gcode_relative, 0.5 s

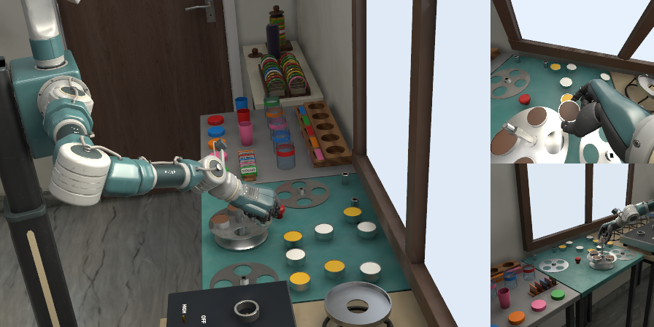R 455 -346 910, 22 41 -89, 88 -47 0, 28, tips 15 16 125, 15 74 126, 7 45 63, -10 42 56, -22 42 51. Base. Camera 23 -1631 1745, 26 85 -46, 94 -34 -9

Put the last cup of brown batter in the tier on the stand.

G91 G1 X-36.7 Y24.6 Z-18.1 A0.0 B0.0 C9.4 S13.3
